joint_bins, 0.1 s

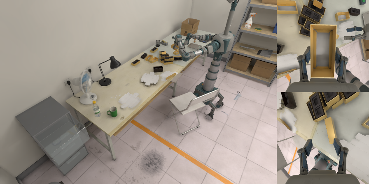R joints 63 18 -60 92 -112 77 33, 527 59 941, 14 51 -85, 52 -77 -38, 66. L joints 67 62 -47 109 -91 84 26, 511 273 1058, 31 -37 -88, -32 -91 28, 65. Torso joints 365. Base. Camera -630 2175 2148, 53 -52 -66, -72 -69 -3

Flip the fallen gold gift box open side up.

130 125 121 125 121 129 122 175 129 132 127 132 121 131 121 170 128 128 128 128
